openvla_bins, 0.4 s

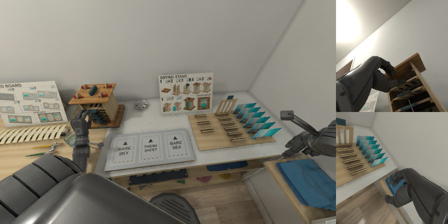R 454 144 421, 0 69 72, 84 -39 38, 34, tips 15 22 125, 23 71 125, 6 71 126, -10 40 66, -21 39 60. L -466 7 664, -7 -71 70, 4 70 72, 14, tips 15 -32 125, 24 -62 126, 6 -61 125, -10 -40 66, -22 -39 59. Base. Head 23 46. Camera 667, 0 -70 -72

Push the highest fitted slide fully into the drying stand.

128 128 128 128 128 128 91 128 128 128 128 128 128 128 128 128 128 128 128 128 128 128 127 123 133 128 128 128 37 128 128 128 128 128 128 128 128 128 128 128 128 128 128 128 128 128 128 128 128
